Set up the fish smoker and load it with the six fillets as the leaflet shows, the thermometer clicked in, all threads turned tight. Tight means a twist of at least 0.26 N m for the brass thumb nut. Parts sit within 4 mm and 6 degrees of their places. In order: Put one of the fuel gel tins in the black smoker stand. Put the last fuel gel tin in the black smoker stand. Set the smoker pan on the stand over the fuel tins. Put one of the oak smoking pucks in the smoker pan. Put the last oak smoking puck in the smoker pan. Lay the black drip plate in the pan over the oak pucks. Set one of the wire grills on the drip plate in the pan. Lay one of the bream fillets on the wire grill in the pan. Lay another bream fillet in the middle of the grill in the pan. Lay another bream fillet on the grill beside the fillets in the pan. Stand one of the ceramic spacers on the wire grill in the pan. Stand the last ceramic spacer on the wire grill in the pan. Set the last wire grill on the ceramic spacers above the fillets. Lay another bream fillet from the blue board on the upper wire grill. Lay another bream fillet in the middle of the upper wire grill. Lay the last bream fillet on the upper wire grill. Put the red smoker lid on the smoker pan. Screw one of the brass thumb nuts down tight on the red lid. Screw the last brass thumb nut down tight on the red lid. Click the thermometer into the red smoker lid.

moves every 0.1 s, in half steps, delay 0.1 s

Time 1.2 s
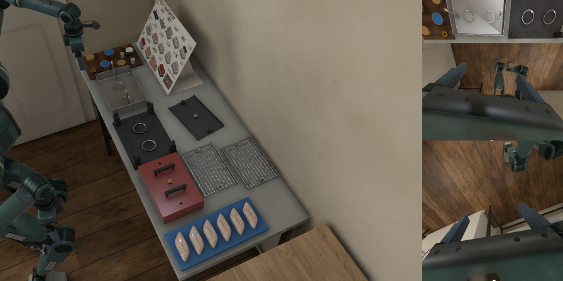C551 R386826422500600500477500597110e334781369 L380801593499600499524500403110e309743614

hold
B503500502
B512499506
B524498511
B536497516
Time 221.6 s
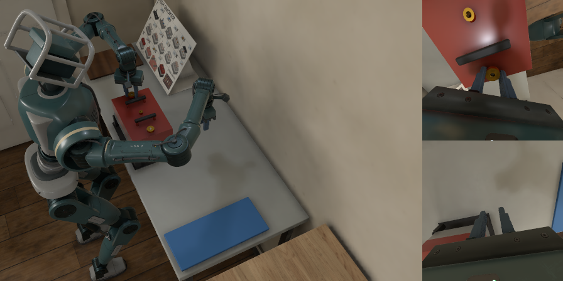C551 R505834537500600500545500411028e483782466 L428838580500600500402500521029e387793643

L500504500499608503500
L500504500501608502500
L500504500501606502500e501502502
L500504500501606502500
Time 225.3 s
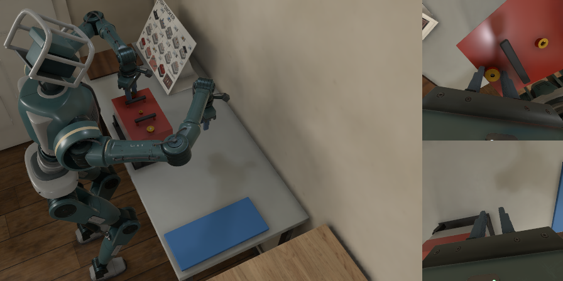C551 R506834537500600500545500411028e483781466 L428838580499600500473500404037e387791643

L500500500500396500500e496486501
L500500500502398499500
L500500500502396499500
L500500500500396500500
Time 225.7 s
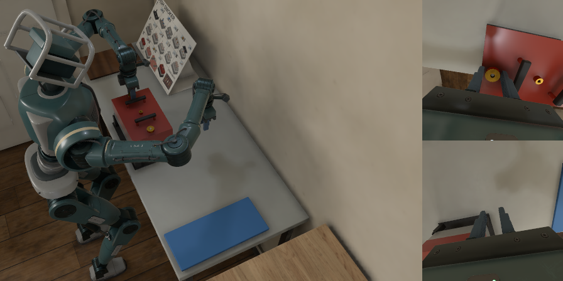C551 R505834537500600500545500411028e483782466 L428838580499600500549501413037e387789643

L500500500500396500500
L500500500500396500500
L500500500500404500500
L501500502500442500500
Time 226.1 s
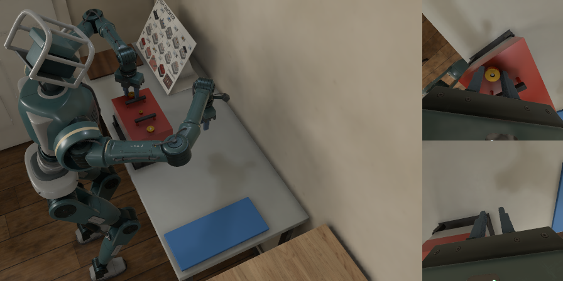C551 R506834537500600500545500411028e483782466 L428839580499600500596501474037e387789643

L500500500502480499500
hold
L500500500500500500463
hold
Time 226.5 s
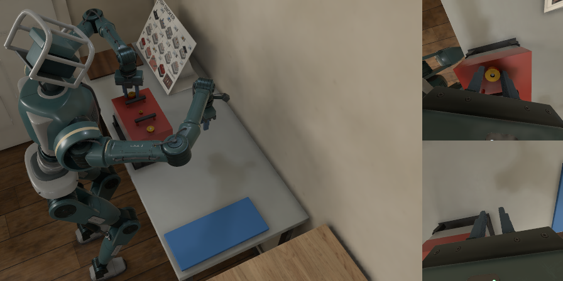C551 R505834537500600500545500411028e483782466 L428839580499600501600501500037e387789643

hold
hold
L500500500500508500500
L500500500500546500500e497496503
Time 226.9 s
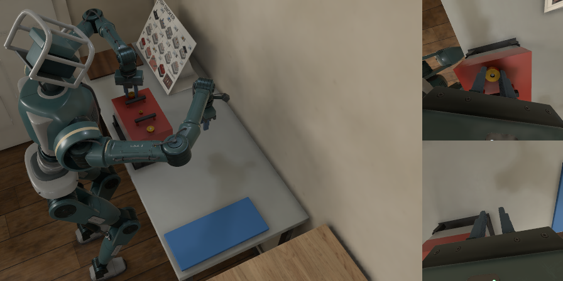C551 R505834537500600500545500411028e483782466 L428839580499600500600501500028e387789643

L500500500500584500500
L500500500498602501500
L500500500498606501500
L500500500498606501500
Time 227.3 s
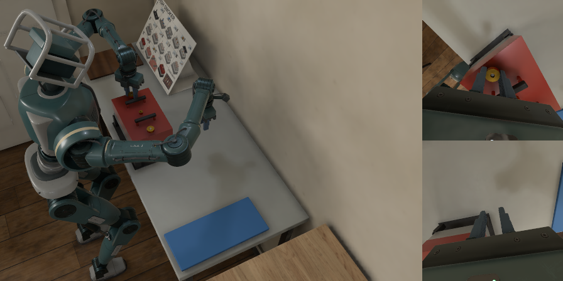C551 R505834537500600500545500411028e483782466 L428839580499600500586501449027e387789643

L500500500498606501500
L500500500500606500500e500498500
L500498500500606500500
L500498500498606501500
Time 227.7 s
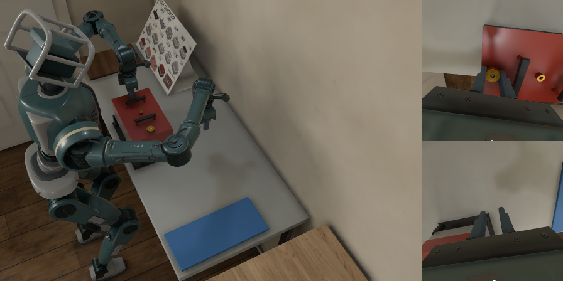C551 R505834537500600500545500411028e483782466 L428839580499600500523500403027e387790643

L500498500500606500500
L500498500500606500500
L500498500498606501500
L500498500498606501500
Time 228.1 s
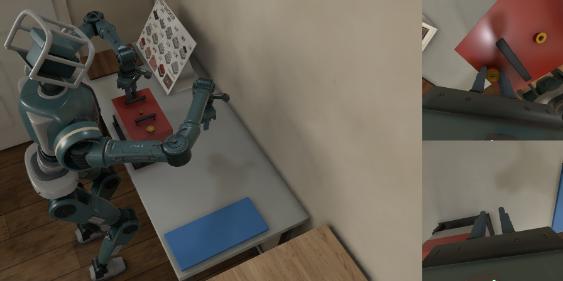C551 R506834537500600500545500411028e483782466 L428839580499600500445500416027e387792643

L500498500498606501500e500500500
L500498500498606501500
L500498500499606503500
L500498500499606503500
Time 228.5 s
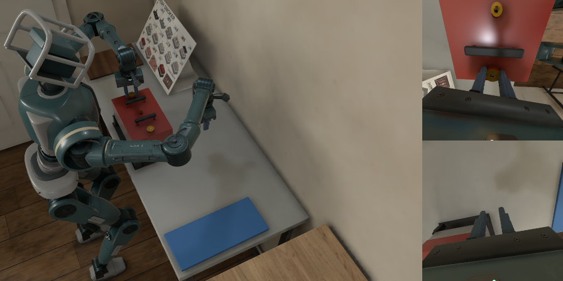C551 R505834537500600500545500411028e483782466 L428839580500600500402500481027e387793643

L500498500499606503500
L500498500499606503500e502502499
L500498500499606503500
L500498500501606502500
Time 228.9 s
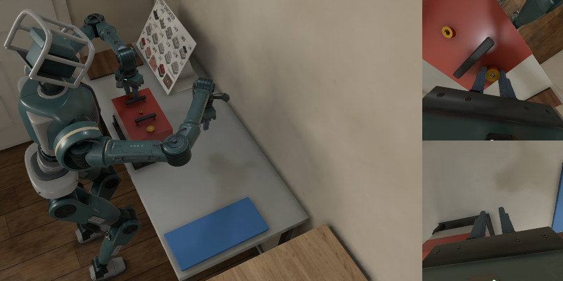C551 R505834537500600500545500411028e483782466 L428839580499600500418499558027e388794643

L500498500500606500500
L500498500498606501500e501498497
L500498500501606502500
L500498500500606500500
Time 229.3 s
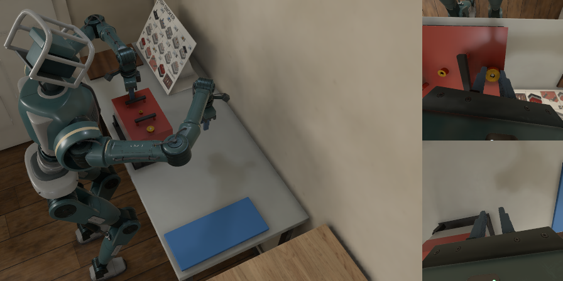C551 R506834537500600500545500411028e483782466 L428839580499600500485500599027e388795643

L500498500498598501500
L500498500500562500500
L500498500500522500500
hold
